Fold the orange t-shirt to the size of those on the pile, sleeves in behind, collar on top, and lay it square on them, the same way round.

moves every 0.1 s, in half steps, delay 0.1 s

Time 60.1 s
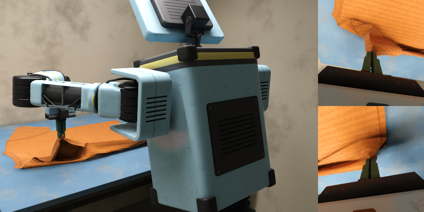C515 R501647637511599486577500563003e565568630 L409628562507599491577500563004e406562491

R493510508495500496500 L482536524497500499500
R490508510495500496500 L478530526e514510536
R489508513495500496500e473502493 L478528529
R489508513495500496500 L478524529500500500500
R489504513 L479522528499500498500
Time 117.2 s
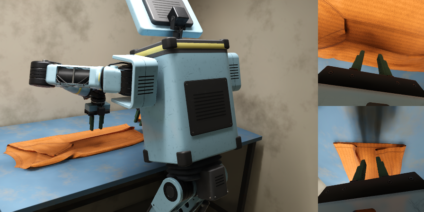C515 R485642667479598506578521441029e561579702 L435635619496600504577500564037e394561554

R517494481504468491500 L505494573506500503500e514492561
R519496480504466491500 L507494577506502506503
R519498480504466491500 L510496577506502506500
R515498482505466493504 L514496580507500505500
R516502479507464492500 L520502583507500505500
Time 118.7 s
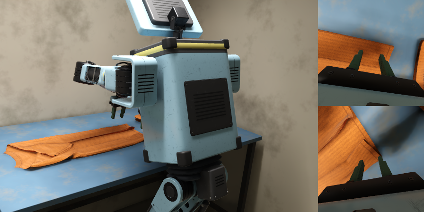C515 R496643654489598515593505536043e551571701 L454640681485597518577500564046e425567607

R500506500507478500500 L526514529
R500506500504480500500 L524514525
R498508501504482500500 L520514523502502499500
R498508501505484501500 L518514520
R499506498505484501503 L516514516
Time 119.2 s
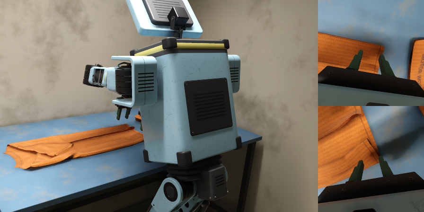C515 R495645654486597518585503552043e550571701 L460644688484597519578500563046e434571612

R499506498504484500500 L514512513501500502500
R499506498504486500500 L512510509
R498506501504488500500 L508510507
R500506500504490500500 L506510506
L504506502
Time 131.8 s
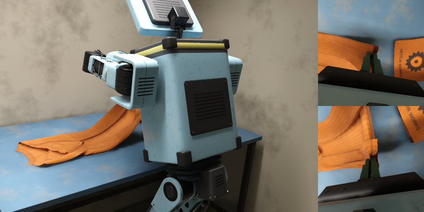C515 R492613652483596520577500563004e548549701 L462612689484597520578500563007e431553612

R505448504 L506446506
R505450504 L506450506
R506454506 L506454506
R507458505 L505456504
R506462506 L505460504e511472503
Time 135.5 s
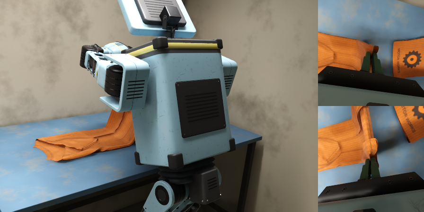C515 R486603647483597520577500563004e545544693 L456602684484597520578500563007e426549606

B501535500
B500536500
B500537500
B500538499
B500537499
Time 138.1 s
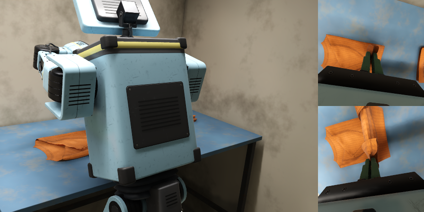C515 R450603617484597520578500563004e509544664 L419602654484597520578500563007e390549577

hold
R492500493 L492500493
R483502487502500499500 L483502487502500499500
R477502481502500496500 L476502482502500496500
R475504477 L474504478
R475506477501502497500 L474506478501500497500
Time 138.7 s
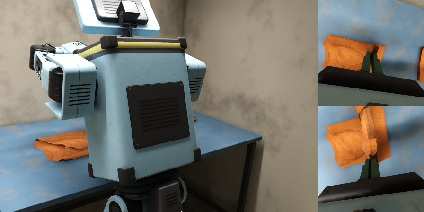C515 R447603615485596521578498563004e503543662 L416602652485597521578498563007e385549574

R475508477502502496500 L475508477502502496500
R472510475 L472510475
R469512474502500496500 L469512474503500498500
R469514474502500496500 L467516475502500496500
R472518475502500496500 L467518475502500496500e463506468
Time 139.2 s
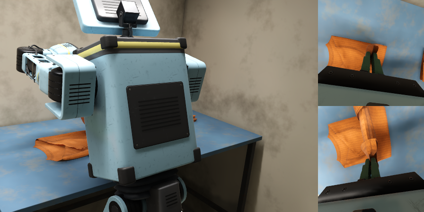C515 R439605608488596523578495562004e490544657 L409605646488596524578495562007e375551567

R472526475502502496500 L470524476502502496500
R472532475504502495500 L473530477504502495500
R470538476504502495500 L472540475503502494500
R470546476504502495500 L470546476503502494500
R473552477504502495500 L471552478504502495500
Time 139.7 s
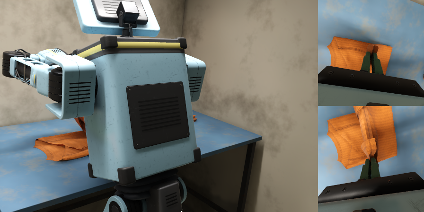C515 R431613602492596527579489561004e477548650 L401612639492596527579489561007e366555558

R474554476504500495500 L474556478504502495500
R474552478502500496500 L474554478504502495500e477526467
R474550478502502496500 L474550478504502495500
R474548478502502496500 L474548478504502495500
R475546477504502495500 L474546478
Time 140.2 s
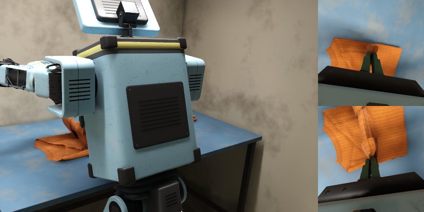C515 R423628595497595531579483559004e464558639 L393628632498595531579483559007e358565547

R476542479 L476544479502500496500
R476540479502500496500 L477540481502502496500
R477538481502500496500 L477540481502502496500
R478538482502502496500 L478538482502500496500
R481536483 L479536484502500496500
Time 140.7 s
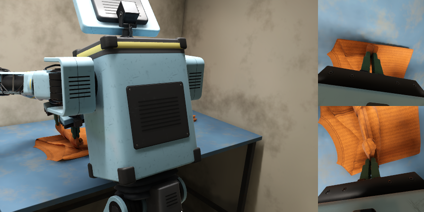C515 R417638590501594533579479558004e458564632 L387638627501594533579479557007e355571541

R482532485502502499500 L483532487503502498500
R483530487503500498500 L483530487e494508482
R486528487502500496500 L486528487502500499500
R489524488 L485524490501500497500
R490520490 L490522490501502497500
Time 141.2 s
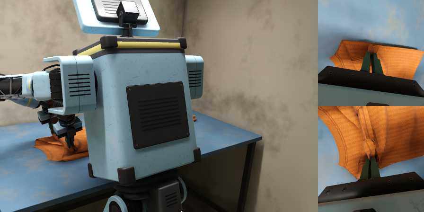C515 R413647587503593535579476557004e454569624 L382646624503594535579476557007e353574535

R493512495 L495512496
L499504498
hold
R502500499502502499500
hold
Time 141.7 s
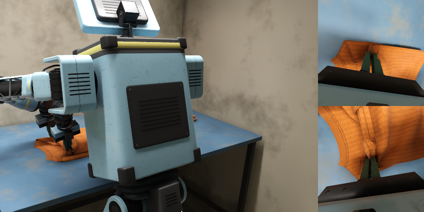C515 R411650585504594535579476557004e453571622 L381649622504593535579475556007e353576534

hold
hold
hold
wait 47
R497500499 L495502496
R496500498e502512499 L492502493
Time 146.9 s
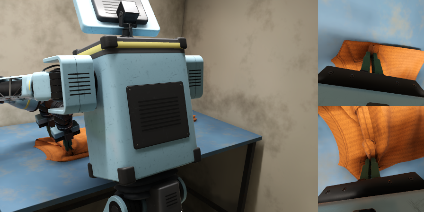C515 R411650585504593536579475556004e453571622 L381649622504593535579475556007e353576534

R495502496e504520500 L488502491
R496502498e504518500 L487502489
R496502498 L488502491
R496502498 L491502492
hold
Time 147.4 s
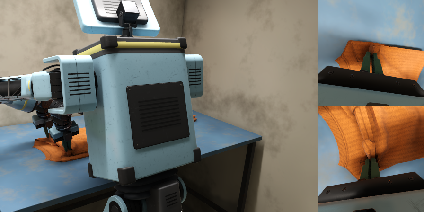C515 R410650584504593536579475556004e454575621 L378650620504593535579475556007e352576531

hold
hold
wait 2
R499500498500500500512 L497500499500500500509
R496500498 L496500498
Re504516500
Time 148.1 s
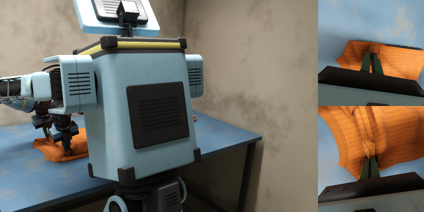C515 R410650584504593536579475556008e453575621 L377650620504593535579475556014e352576530

Re509532504
R501500502500500500510e512536505 L500500500500500500510
R498500501e507524500 L497500499
R494500497e501510495 L494498497
R494502494e503518494
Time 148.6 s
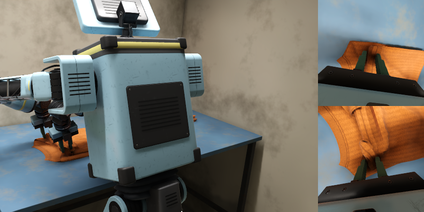C515 R409650584504593536579475556026e455581620 L376650619504593536579475556026e351576529

Re510534497
Re517544497
R501500502e519546496 L500500500
R498498501500500500503e517540493 L499500498500500500503
R494502494498500501500 L494504494498498501503
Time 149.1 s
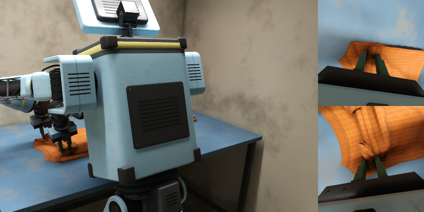C515 R409650583504593536579475556026e458589619 L376650619504593536579475556026e351576529

R488502491498498504500 L489502493499498503500
R483502487497498506500 L484502488496498505500
R479502484495498507500 L482502485494498506500
R476502479493498508500 L479500484493498508500
R476502479492496509500 L478502482493496511500
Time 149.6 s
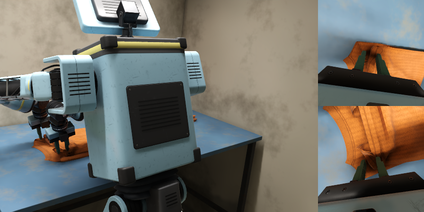C515 R405651580500595533579480558029e458592617 L372650616500595532579480558029e351575528

R475502477490496510500 L476502482493496511500
R475502480490496510500 L478502482492496509500
R475500480493496511500 L478502482490496510500e499486505
R475498480493496511500e502510492 L479500484491496512500
R476498479490496510500e504516491 L479498484493496511500
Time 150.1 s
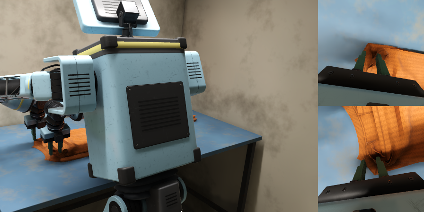C515 R399651575491596526578491561029e457592615 L367651611491596525578491561029e350573528

R478496482492498509505e506516494 L482494485492496509505
R480488486493498508500e503508498 L484488488492498509500
R484478488495498507510 L489480493493498508513
R492470493497498506500 L494472494
R499466498499498503512e494478513 L499466498498500501511
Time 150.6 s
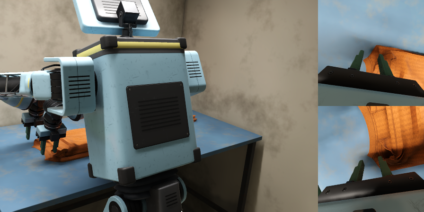C515 R393648570481597518577503564044e458594614 L362648608481597518577503564044e350569529

R507466505500500500500e496476516 L505464504500500500500
R512470509 L512470509
R509482508 L509482508
hold
hold
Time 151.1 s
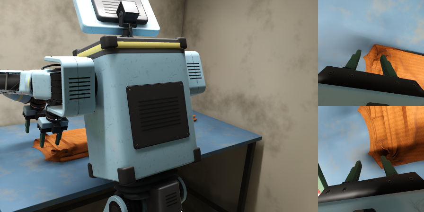C515 R395641572481597518577504564056e457590618 L364641609481597518577503564055e350566529

hold
hold
R508500514499500503493 L514500504497500499494
R519500528500498504483 L528500509493498500484
R527500540500498507500 L541500515491498501500
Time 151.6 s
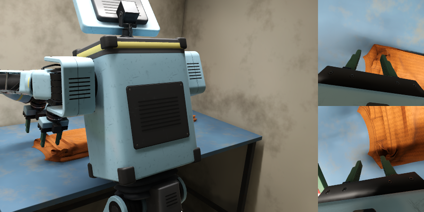C515 R396641573480596518577504564042e460591621 L366641609481597517577504564047e351567532

R531502542501498509489 L548502519489498502488
R535504544501498509500 L550504522488498500500
R539504544498498508491 L550504527488498500491e531498561
R547510545495498507500 L552508534490498503500
R550516543495498507493 L553512539492500507493
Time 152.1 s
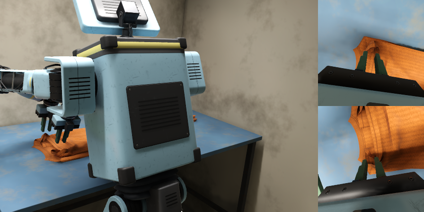C515 R405642585472595516575511566019e472593636 L378641615481598506575511565019e358567547

R542520533497498506500 L542518533495500507500
R529522522496498505500 L527522523497498506500
R514528513497498502500 L513528511
R505532504 L506532506
R500532500 L501534502
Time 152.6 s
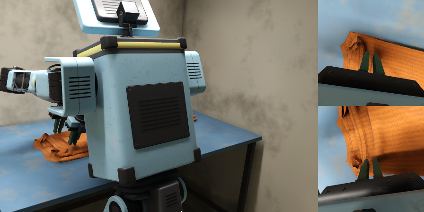C515 R414648592467594512573517567012e482596643 L387647622476597502574517565012e365572556

R500528500 L500528500
R500518500 L500516500
hold
R500500500
hold
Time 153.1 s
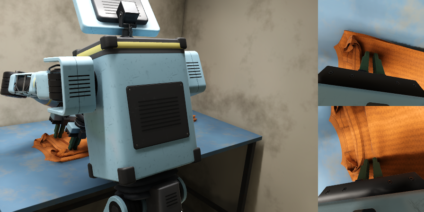C515 R414653592467594512573517567012e482598642 L387652622476597502574517565012e366574556

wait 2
R495500496e498506492 L495500496
R489500493 L491500492
R486500487 L486502487
R485500486 L483502487
R483500487 L483500487
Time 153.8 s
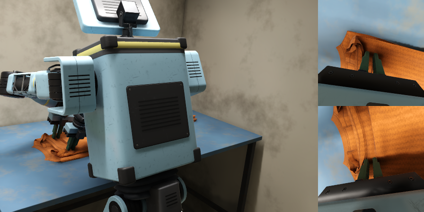C515 R411653590468594512573517567012e481598640 L385652620476597502574517565012e365574555

R482500485 L482500485e488490486
R479502484 L478500482
R477502481 L478502482
R477502481 L477504481
R476502479 L476504482
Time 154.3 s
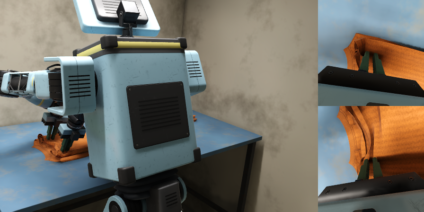C515 R406653585468594512573516567012e476598636 L379653616476597503574517565012e361573550

R475502480 L475502480
R475504480 L475502477
R474502478 L473502477
R473502477 L471504478
R473502477 L474504478
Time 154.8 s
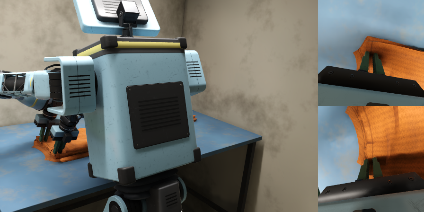C515 R398654579468594513573516567012e469598628 L372653610476597503574517565012e356572542

R474502478 L474502478
R476500479 L475500480
R477498481500500500508 L476498482500500500508e489490481
R480494481502500499500 L478494482501502497500
R482486485502502496511 L482486485502502496511
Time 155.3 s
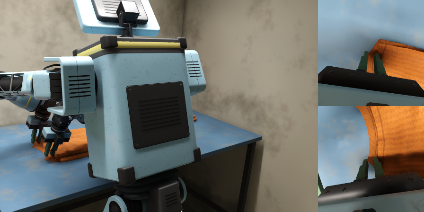C515 R392654574468594513573516567020e464598622 L366653605476597503574517565020e354572537

R488482491502502496500e485494481 L488482491502500496500
R495478496502502496509e490494490 L495478496502500496508
R501478502503502498500 L500478500
R501478502503500498507 L502478503501500497508
R504480502 L505480504502500496500
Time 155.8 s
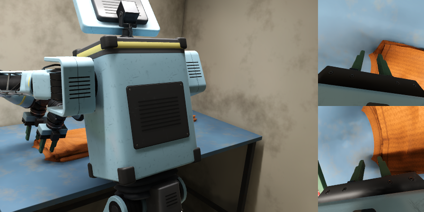C515 R390649573471594516574512566044e460595618 L364648603479598505575513565043e351569532

R507480505501500497506 L505480504503502498506
R509480508501502497500 L508480507
R507482508 L509482508
R505490504502500499500 L507490505499500498500
hold
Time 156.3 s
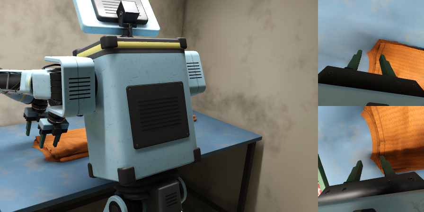C515 R392644574472595517575510565050e460593620 L366643605481598507576511564050e351567532

R500500500
hold
hold
hold
R510502501499500498504 L505500509502500499503
R520502502497502495509 L510502517503500498509
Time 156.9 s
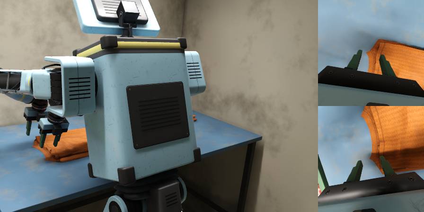C515 R393644574473595517575510566051e460593621 L366643605481598507576510564053e351567532

R526506506498502492500 L516506523502500496500
R528508509497502490507 L517508525502500496507
R528512509496502489500 L518510527504502495500e509504520
R528514509496502489500 L519514528506502494500
R529518511498500489500 L520518527506502494500
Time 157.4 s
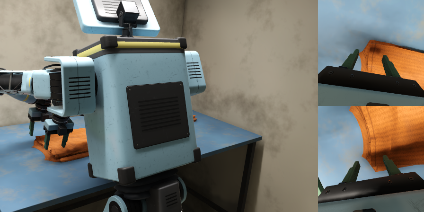C515 R400646576482597514577505564066e463594624 L370645612485598510577505564066e353568537

R529522513500500488500 L521522525505502493500
R522526515502502487500 L519526521505502493500
R518528511501502490500e507516496 L513528515506500494500
R509526504500502493500 L508526509504500495500
R504524502 L502524503
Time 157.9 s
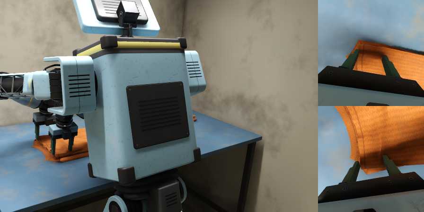C515 R406653579491598515578497563066e465598624 L374652617491599515577498563066e355574540

R501520502500500500500 L501520502
R500516500 L502518499
R500514500 L500512500
R500512500 L500512500
hold
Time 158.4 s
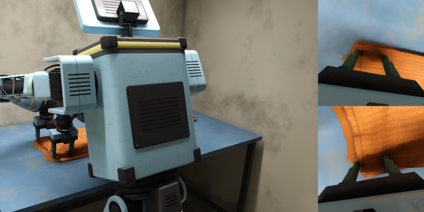C515 R406657579491598515578497563066e466599624 L374655617491598515577497563066e356576540

hold
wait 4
R498506501502500499500
R498508501504502495493 L499508498500500500493
hold
R498506501500500500494 L499508498498500501494
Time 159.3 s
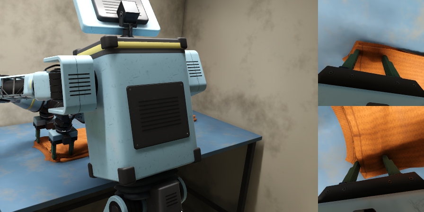C515 R406657579494598517578494563060e465599623 L375656617491598515577497563060e356576540

hold
R497506499498500501493 L499508498498500501493
hold
R497506499498500504494 L498508497498500501494
hold
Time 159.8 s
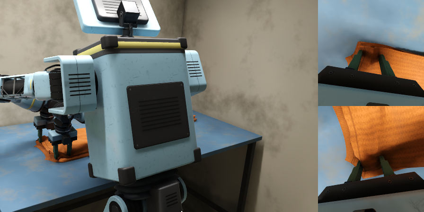C515 R406657580495598518578493562048e465598622 L375656618491598515577498563048e356576541

R497506499498500504493 L499510498498500501493
R497506499
R497506499498500501494 L498510497498500501493
R498506501498500501500
R498508501498500501493 L498510497498500501493
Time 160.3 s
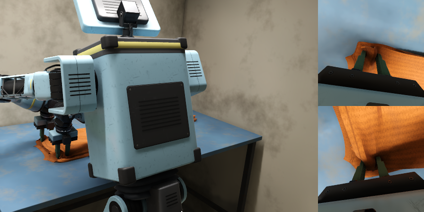C515 R406657579493598517578495563030e465598623 L375655618490598515577498563030e356576541

hold
R497508499498500504493 L496510498498500501493
hold
R498508501498500501493 L498510497498500501492
hold
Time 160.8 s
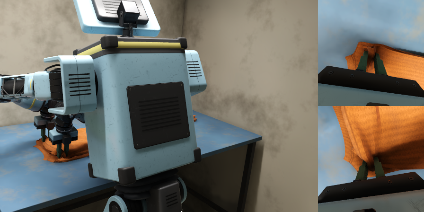C515 R406657579492598516578496563019e466599623 L375655618490598515578499563019e356576541

R498508501498500501494 L498512497498500501493
hold
R501508502498500501495 L498510497497500499495
R500508500500500500495 L496512498497500499495
R499508503500500500500 L496512498498500501495
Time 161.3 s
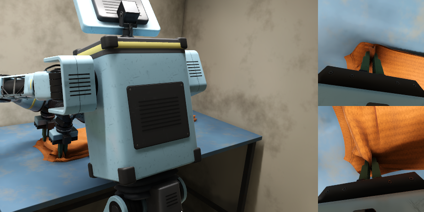C515 R406657579491598515578497563007e466599624 L375655618489598514577499563009e356576541

hold
hold
hold
R501508502
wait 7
R502508503 L499512498
R506508506 L503512501 B500503500
R510508510 L507512505 B500506500
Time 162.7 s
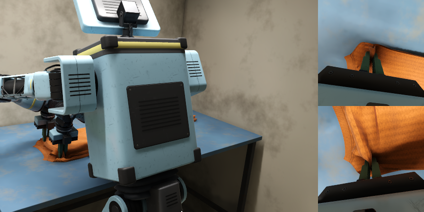C515 R406657579491598515578497563007e466599624 L375655618489598514577500563009e356576541

R511508512 L511512507e509500516 B500509500
R515508514 L515510510 B500511500
R520508519 L517512513 B500512500
R521508520 L520512514 B500513500
R521508520 L521510516 B500515500
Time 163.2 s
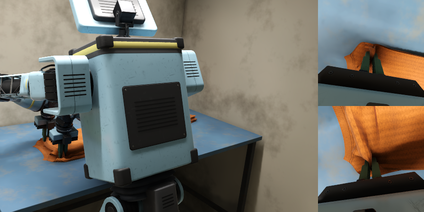C515 R406657579491598515577497563007e465599625 L375655618489598514578500563009e355575542

R524508521 L521512516 B500516499
R524508521 L521512516 B500515499
R521508520 L520510514 B500514500
R520508519e523510516 L520510514 B500513500
R519508517 L516512512 B500512500
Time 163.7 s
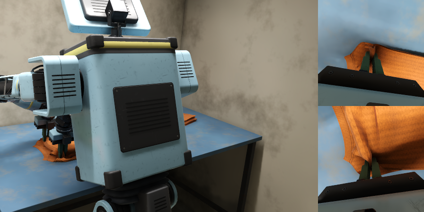C515 R406657579491598515578497563007e464599625 L375655617489598514578500563009e352577543

R515508514 L512512509 B500510500
R511508512 L510512506 B500508500
R507508508 L506512503 B500506500
R503508505
L498510497497498499500
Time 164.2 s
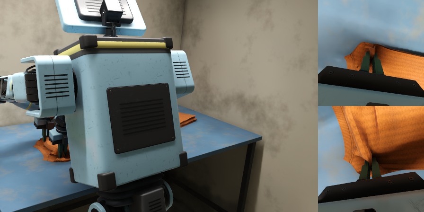C515 R406657579491598515578497563007e464600625 L375655617489598515578499563009e351577542

hold
L498512497
hold
hold
R498500501 L498502501500500500500
R497498499500500500509 L498500501499500498510
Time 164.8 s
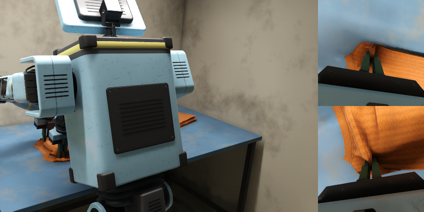C515 R406657579491598515578497563007e464600625 L375655617489598514577499564009e351578543

R494494497499500498500 L497496499500500496507
R493490495498500497518 L495492496500500493518
R491490492498500492500 L491492492501502490500
R489494488497500490518 L489496488498502489529
R485498486493500492500 L488500484493500492500
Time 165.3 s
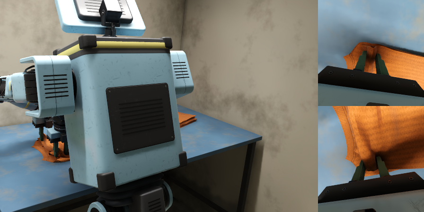C515 R404655578496599514578494563039e460598623 L373653616495599515578495563039e349577539

R486500487491500496516 L489500485490500494516
R487502489491500496500 L490502487492500493500
R489502488493500495516 L489504488493500495514
R486504487494500494500 L488506486495500496500
R487504489 L489504488497500495500
